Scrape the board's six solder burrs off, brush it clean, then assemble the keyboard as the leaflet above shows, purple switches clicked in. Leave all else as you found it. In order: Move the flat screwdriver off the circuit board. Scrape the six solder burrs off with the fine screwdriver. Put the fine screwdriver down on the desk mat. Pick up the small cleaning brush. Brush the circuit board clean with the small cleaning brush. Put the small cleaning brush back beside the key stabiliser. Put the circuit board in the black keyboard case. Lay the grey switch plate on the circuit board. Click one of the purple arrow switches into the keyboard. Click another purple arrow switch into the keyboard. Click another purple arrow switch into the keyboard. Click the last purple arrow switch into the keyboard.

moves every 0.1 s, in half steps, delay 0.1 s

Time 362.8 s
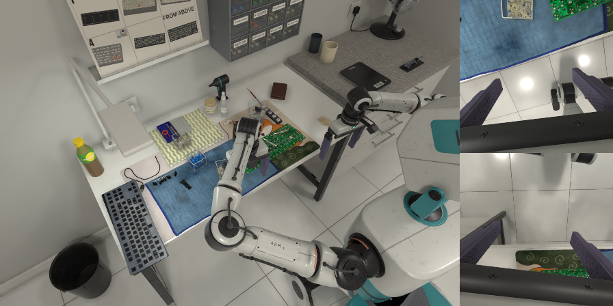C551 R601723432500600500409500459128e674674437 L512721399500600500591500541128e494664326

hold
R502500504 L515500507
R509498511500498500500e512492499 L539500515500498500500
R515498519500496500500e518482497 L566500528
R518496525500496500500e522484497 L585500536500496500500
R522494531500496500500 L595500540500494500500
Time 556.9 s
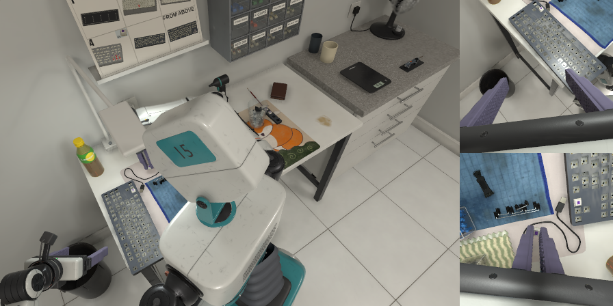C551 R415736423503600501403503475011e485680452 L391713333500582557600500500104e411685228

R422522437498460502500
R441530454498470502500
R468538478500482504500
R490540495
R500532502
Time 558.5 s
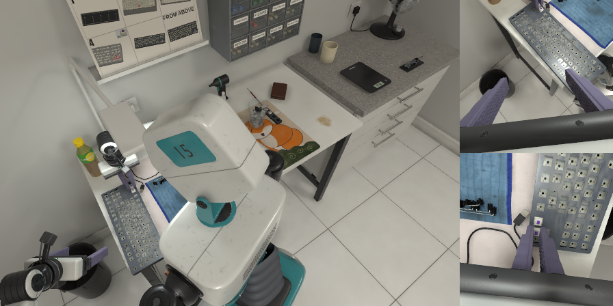C551 R399748411501600501414502448011e468685438 L391713333500582557600500500104e411685227

hold
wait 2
R500502500
R500504500
R500506500
R500510500
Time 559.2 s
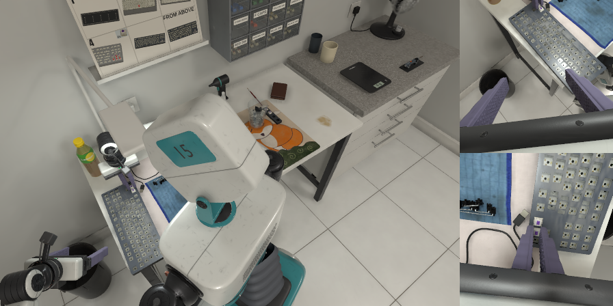C551 R399749411501600501414502448011e468686438 L391713333500582557600500500104e411685227

R500514500
R500518500
hold
hold
R500508500
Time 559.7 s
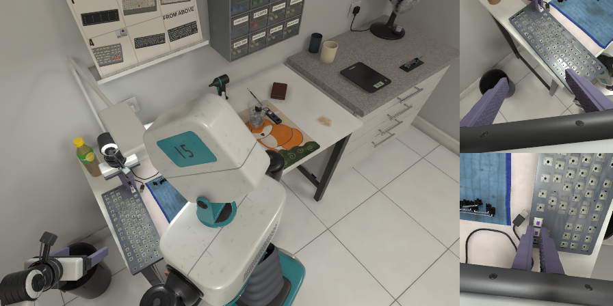C551 R399749411501600501414501448011e468686438 L391713333500582558600500500104e411685227

R500502500
R500500500
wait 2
R500500500500500500510
R500500500500500500505
hold
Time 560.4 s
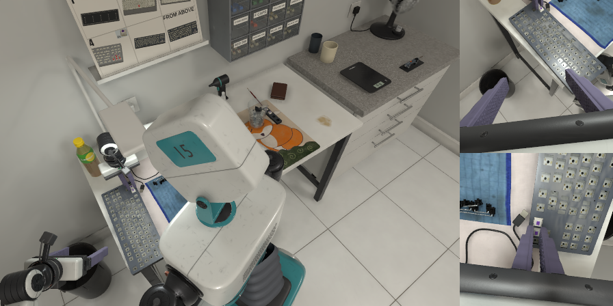C551 R399749411501600501414502448011e468686438 L391713333500582557600500500104e411685227

hold
hold
hold
hold
hold
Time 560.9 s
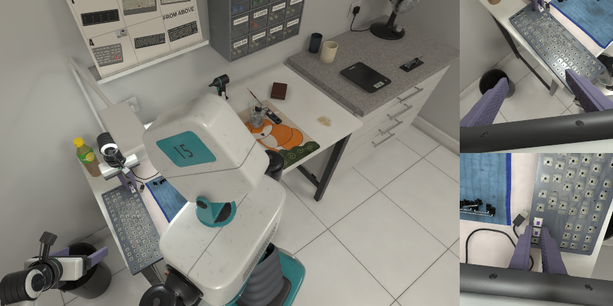C551 R399749411501600501414502448016e468686438 L391713333500582558600500500104e411685227

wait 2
R500484500500500500504
R502468504500502500500
R517458513500510500500
R538456528500518500500
R562464552500532500500
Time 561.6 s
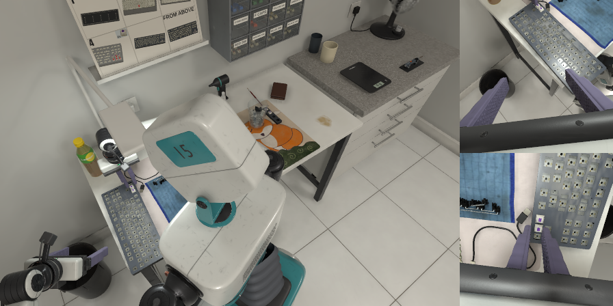C551 R401743412501600501413502451020e469683439 L391713333500582558600500500104e411685227

R585478568498542498500
R593484574498546498500
R595484576500548500500
R595484576500548498500
R595484576500548498500
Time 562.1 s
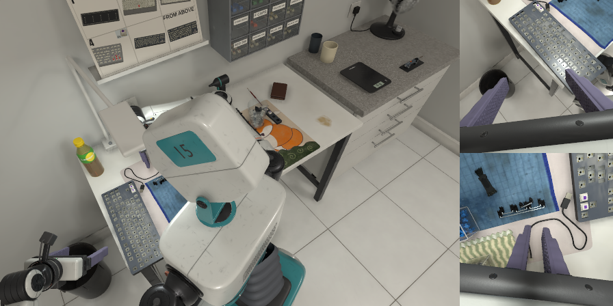C551 R423736430501600501401501488020e492681456 L391713333500582558600500500104e411685227

R595484574500548498500
R599484570500548498500
R602488563500550498500
R606492557500550498500
R612496549500548498500
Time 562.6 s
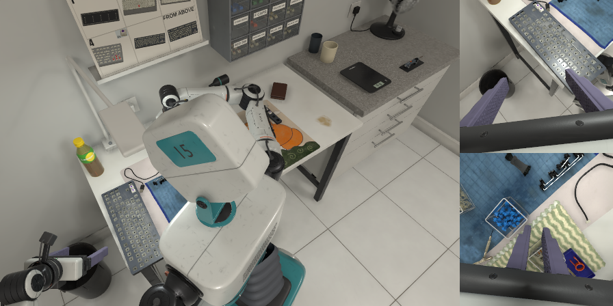C551 R450732450501600500406501534020e521682465 L391713333500582558600500500104e411685227

R615498538500548498500
R616502532500548500500
R618504528500546500500
R618504526500546498500
R618504524500548498500
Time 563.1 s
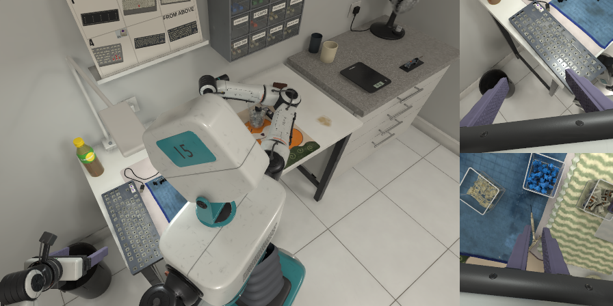C551 R479731460500600500429500570020e555685460 L391713333500582558600500500104e411685227

R618502524500548498500
R618502526500546498500
R618504528498546498500e582518430 Le502500500
R616506530500548498500e573508427 Le502500500
R615508534500548498500e565480423 Le502500500
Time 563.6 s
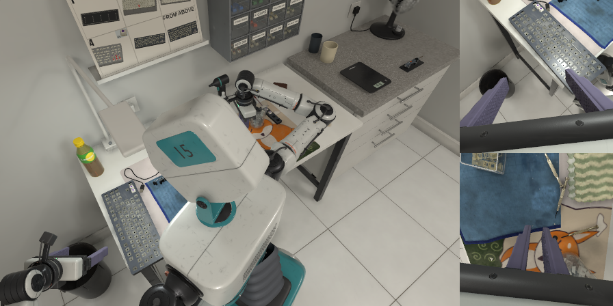C551 R512732467500600500467500594020e582688443 L391713333500582558600500500104e411685227

R613506541500548498500e553456426
R610506551502548498500e538458439
R606508559502548500500e523472456
R602510563502548500500e512486475
R595510568502548498500e500500500
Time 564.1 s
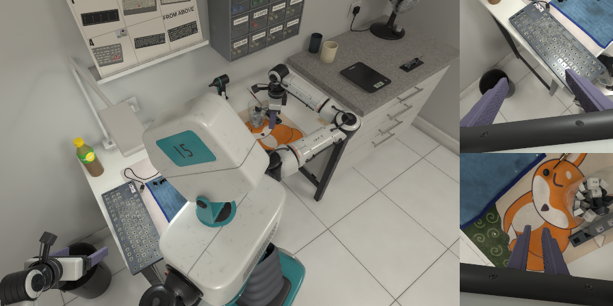C551 R544734479500600499514501599020e595680425 L391713333500582558600500500104e411685227

R566512582502554498500
R528516594502560498500
R478516596502558498500
R438516590502552498500
R427520579502542498500
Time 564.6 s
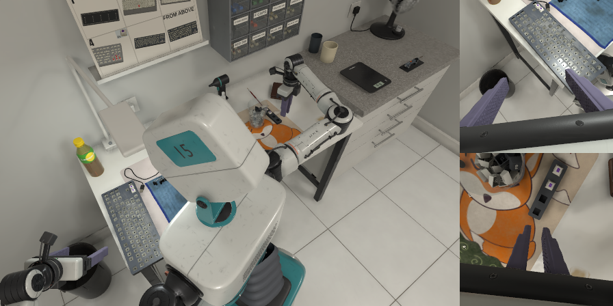C551 R560738503499600499566501575020e589680435 L391713333500582558600500500104e411685227

R436524560502532498500
R460530535502518500500
R483534513504506500500
R494522502
hold
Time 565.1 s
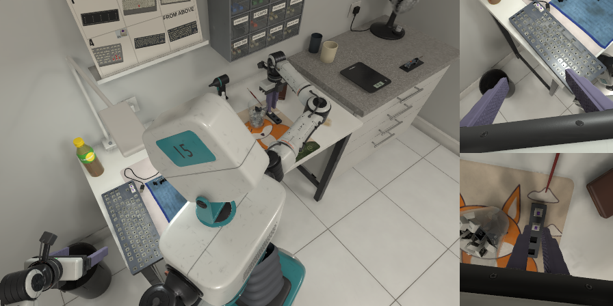C551 R548745516500600500583500556020e577684448 L391713333500582557600500500104e411685227

hold
hold
R498510500
R498518500
R500518500
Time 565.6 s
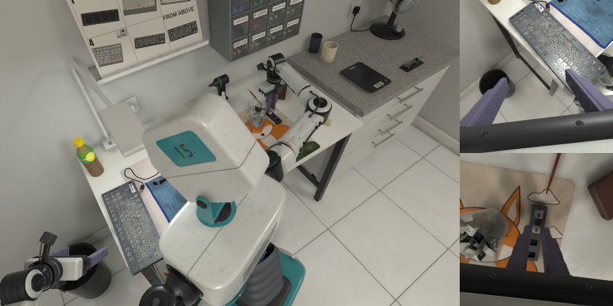C551 R547746517500600501583499556020e577683448 L391713333500582557600500500104e411685227

R500514500
R500508500
hold
hold
R500500500498500500480
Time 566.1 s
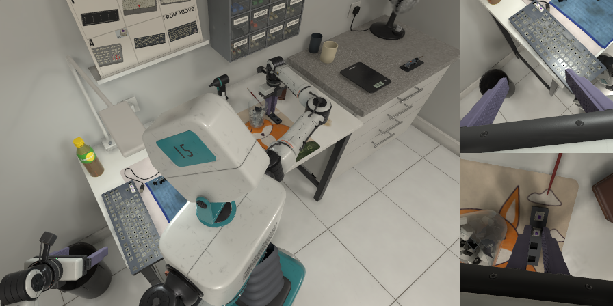C551 R547750517500600500583500556020e577683448 L391713333500582557600500500104e411685227

hold
hold
hold
hold
hold
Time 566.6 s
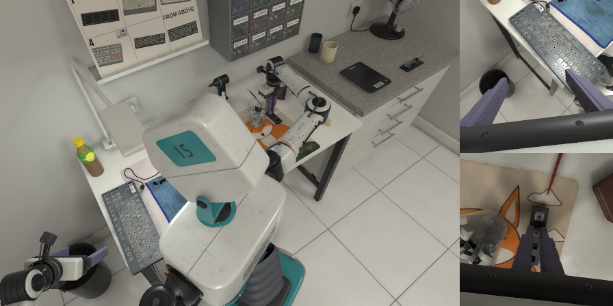C551 R547750517500600499583500556011e577684448 L391713333500582557600500500104e411685227

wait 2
R500488500
R500474500
R502456498
R509446491500494500500
R536456466500480500500e534492470
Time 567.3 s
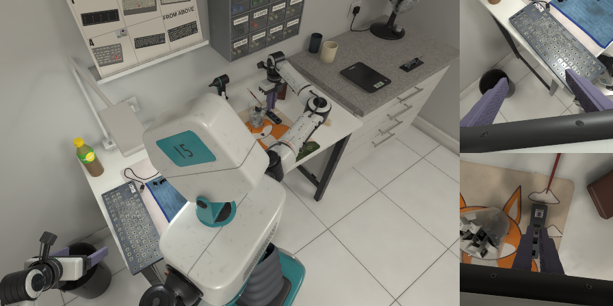C551 R547743516500600500582500557011e577683448 L391713333500582557600500500104e411685227

R560472438500466500500e560488442
R569484421498456502500e569486423
R561492416498452502500e563488420
R526494416498450500500
R484494417498448500500
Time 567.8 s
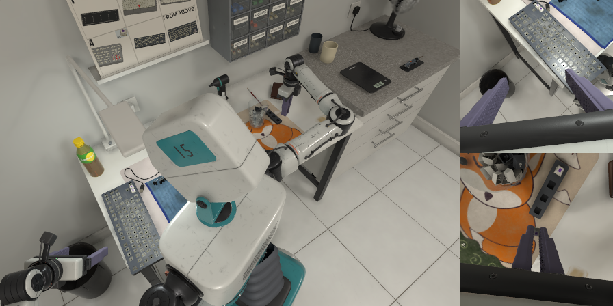C551 R562736498500600501556499583011e592680431 L391713333500582557600500500104e411685227

R443492424496448500500
R413490430496450500500e500502500
R400492437498452500500e491506517
R392492441498452500500e482508533
R388492447496450500500e469508552
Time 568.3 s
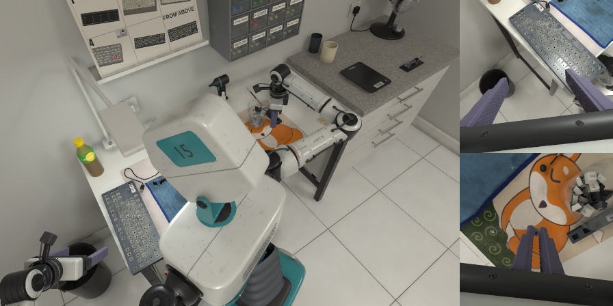C551 R546734480500600501515499599011e595680425 L391713333500582557600500500104e411685227

R385492454496450502500e456510565
R381494460498452502500e445514574
R381496466498452500500
R382496472498452500500
R382498474498452502500
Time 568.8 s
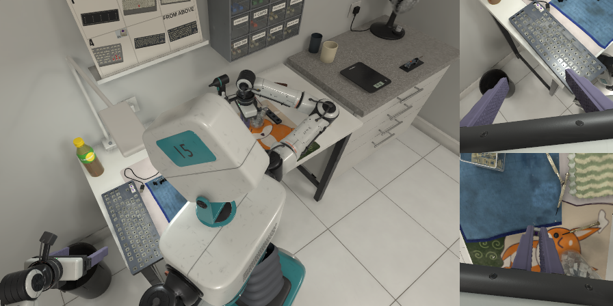C551 R511732467501600499464501593011e582683443 L391713333500582557600500500104e411685227

R380498474500454502500
R380496474500454502500
R382496474500452502500
R382496474500452502500
R382498470500452500500e379496526
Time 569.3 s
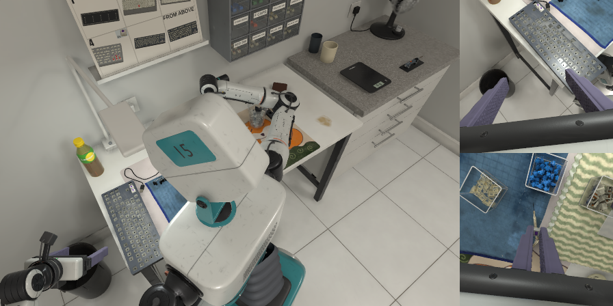C551 R477731459501600499426501567011e551688462 L391713333500582557600500500104e411685227

R383500466500452500500e389472513 Le502498498
R387502459500452502500e398462503 Le500502500
R391504453500452504500e395472493 L500500500
R394506445500452504500e399486487
R398510439500452502500
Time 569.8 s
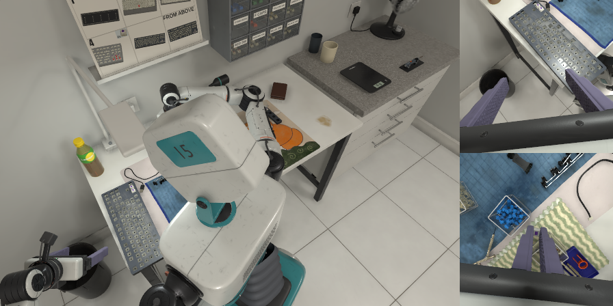C551 R446732448502600500404502527011e518683465 L391713333500582557600500500104e411685228

R399512433500454502500
R401514430500454502500
R401514430500452502500
R401514432500452502500
R401514432500454502500
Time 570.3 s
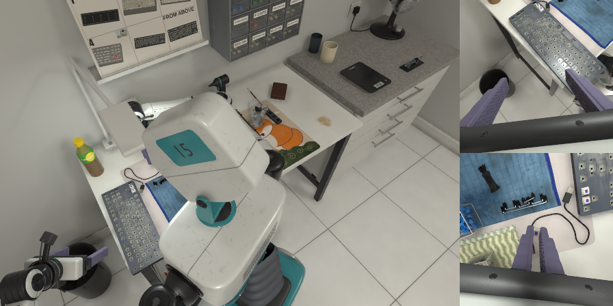C551 R418735429502600500402502481011e488682455 L391713333500582557600500500104e411684227

R405514434500456502500
R424520447500464502500
R445530464500474504500
R471538484500486504500
R490538497
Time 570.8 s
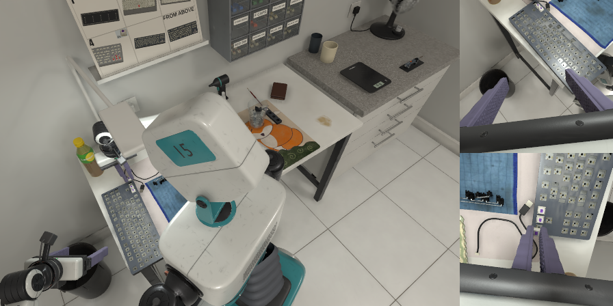C551 R397741414502600501414502449011e468683437 L391713333500582557600500500104e411684227

R500530502
R500518502
hold
R500502500
hold
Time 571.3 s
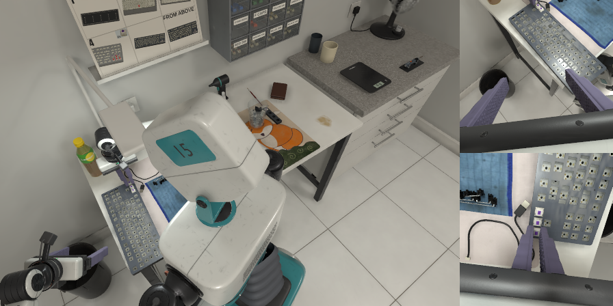C551 R397747415501600501414502449011e467686437 L391713333500582558600500500104e411684227

hold
R500504502
R500506502
R500506502
hold
R500502500
R500504500
hold
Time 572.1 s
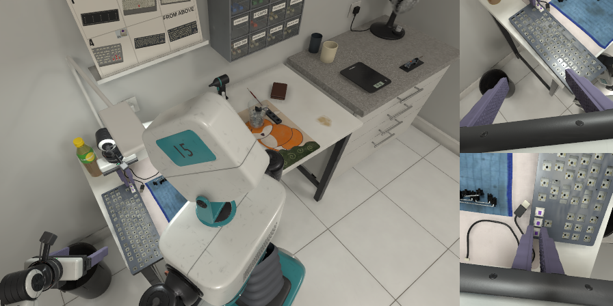C551 R397748415501600501414502449011e468687437 L391713333500582558600500500104e411684227

hold
R498504502
hold
hold
R498504500500500500500
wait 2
R498504502
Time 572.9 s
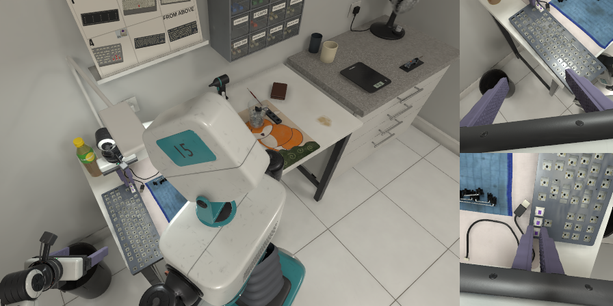C551 R397748415501600501414502449011e467687437 L391713333500582558600500500104e411684227

hold
R498504500
hold
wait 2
R502500500
R504500498
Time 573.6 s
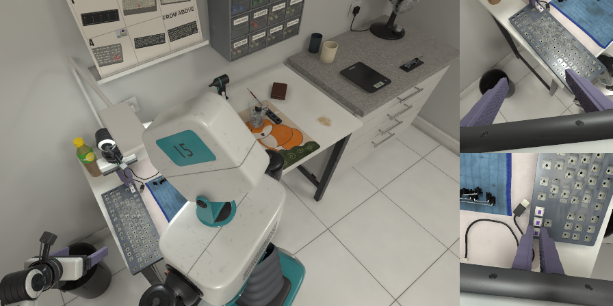C551 R397748415501600501414502449011e467687437 L391713333500582557600500500104e411684227

R502506498
R500510500
R500514500
R500518500
R500520500
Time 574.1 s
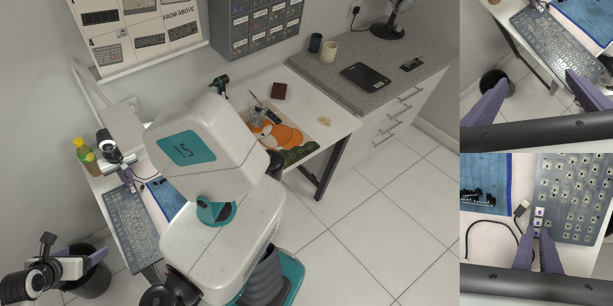C551 R397749415501600501414501449011e467687437 L391713333500582558600500500104e411684227

hold
hold
R500510500
R500502500
hold
hold
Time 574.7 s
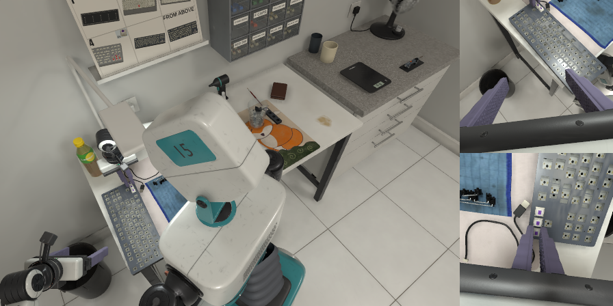C551 R397749415501600501414502449011e467688437 L391713333500582557600500500104e411685227

R500500500500500500510
R500500500500500500505
hold
hold
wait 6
R498486500500500500504
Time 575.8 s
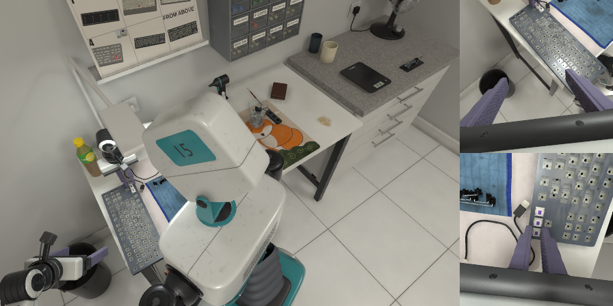C551 R397749415501600501414502449016e467687437 L391713333500582558600500500104e411684227

R502470502500502500500
R517456511500512500500
R536452526500524500500
R561464544500542500500
R584478559498560498500
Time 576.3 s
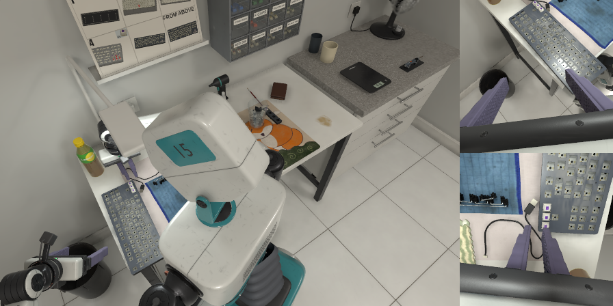C551 R402739419501600501408501461020e471683441 L391713333500582558600500500104e411684227

R595484566498566498500
R597486566500566498500
R594486564500566500500
R594486564500566498500
R596486564498566498500
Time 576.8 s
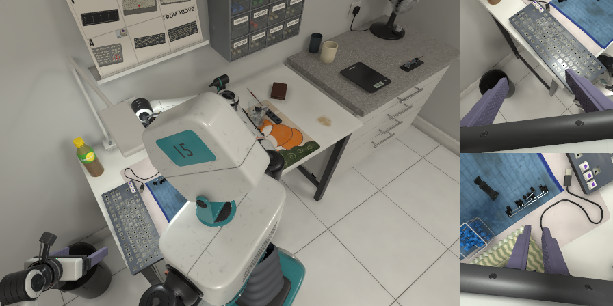C551 R428734437500600500403500523020e495683458 L391713333500582558600500500104e411684227

R594486564498566498500
R598490558500566498500
R600492551500566498500
R601494545500566498500
R605496539500566498500
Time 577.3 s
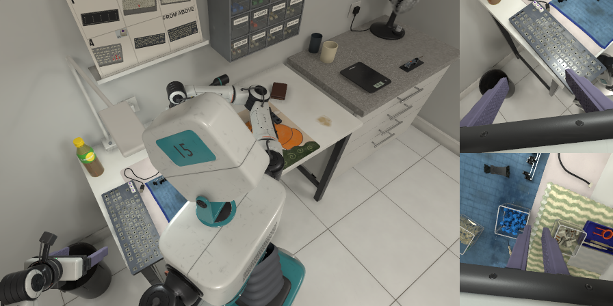C551 R455731453500600499436501577020e524684465 L391713333500582558600500500104e411684227

R608500533500566498500
R610502529500566498500
R610504527500566498500
R612504525500566498500
R612502523500564498500
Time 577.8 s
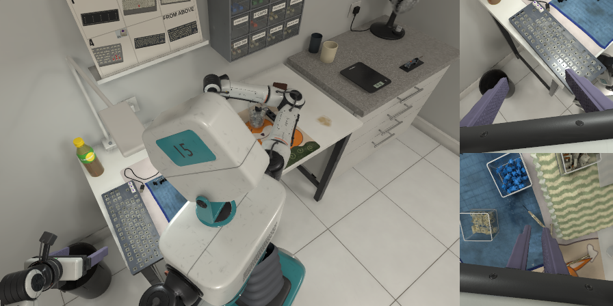C551 R486731461500600499495501600020e555685460 L391713333500582558600500500104e411684227

R612502523500564500500e598506441
R612504525500566500500e590510438
R612504527500566498500e578512435
R610504529500564498500e568506431
R608506531498564498500e561484428 Le500498500
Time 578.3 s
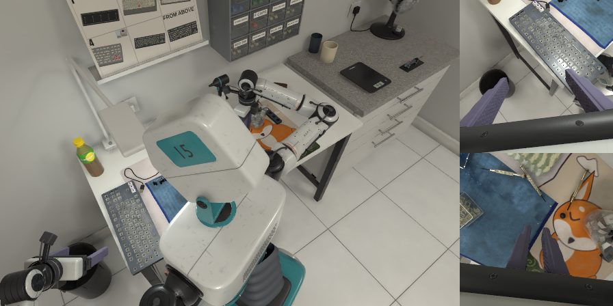C551 R514732467499600500550501586020e582687443 L391713333500582558600500500104e411685228

R605508537500566498500e553460428
R603506543502566498500e538462439
R600506551502564498500e525478456
R596508556500564498500
R590510560500564500500
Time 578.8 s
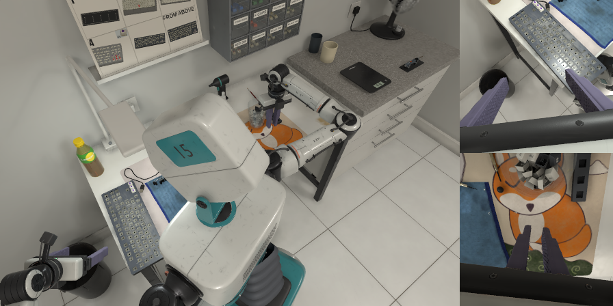C551 R546734480499600499594501534020e595681426 L391713333500582558600500500104e411685227

R579510565502564498500
R553510567502566498500e486500525
R525512571502566498500e475508544
R495512576502564498500
R467510580502564498500
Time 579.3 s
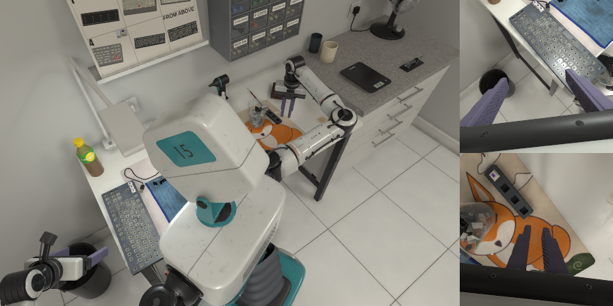C551 R562737498499600499596501470020e593680429 L391713333500582558600500500104e411685227

R441510582502566498500
R427512581502564498500
R427518573502556498500
R436522560502546500500
R460530537502528500500
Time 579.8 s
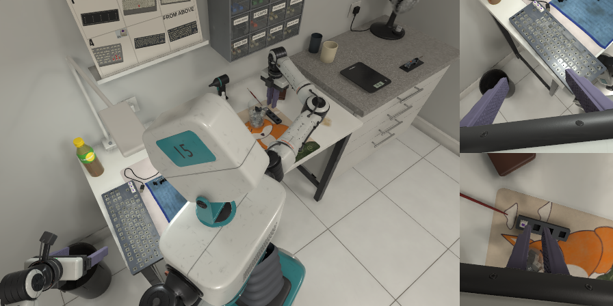C551 R546741519500600499563499422020e575684449 L391713333500582557600500500104e411685227

R483532513
R494520502
R498508500
hold
hold
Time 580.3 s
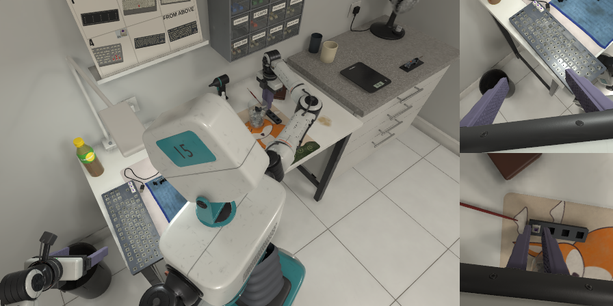C551 R543746522500600500556500417020e570686453 L391713333500582557600500500104e411685227

R498508502
R500516502
R500518500
R500514500
R500508500
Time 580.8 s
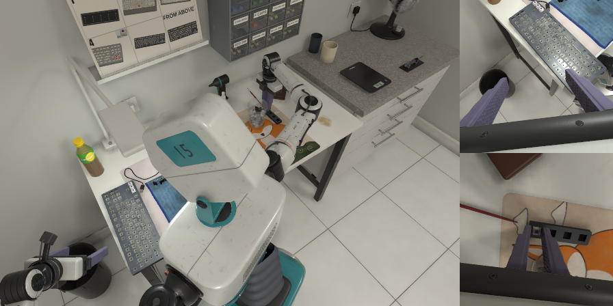C551 R543749523500600500557500418020e570686453 L391713333500582557600500500104e411685227

hold
hold
R500500500500500500480
hold
hold
hold
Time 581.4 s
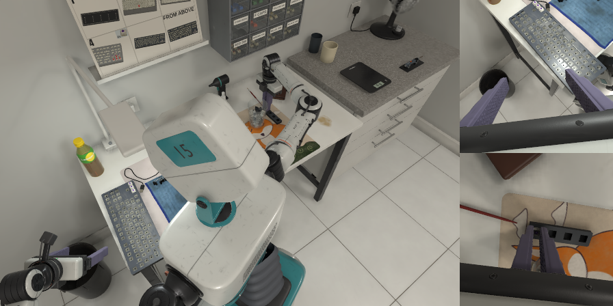C551 R543750523500600500557500418012e570686453 L391713333500582557600500500104e411685227

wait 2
R500488500
R500474500
R502458498
R507446491500496500500
R532454466500482500500
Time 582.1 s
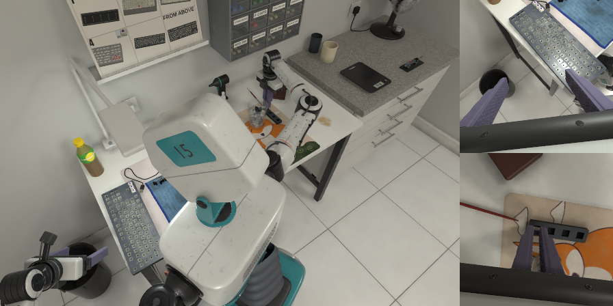C551 R543746523500600500557500418011e570686453 L391713333500582557600500500104e411685227

R558472438498468500500e568478445
R573486421498460500500e581482426
R572494411498456500500
R550496406496452500500
R522494406496448500500
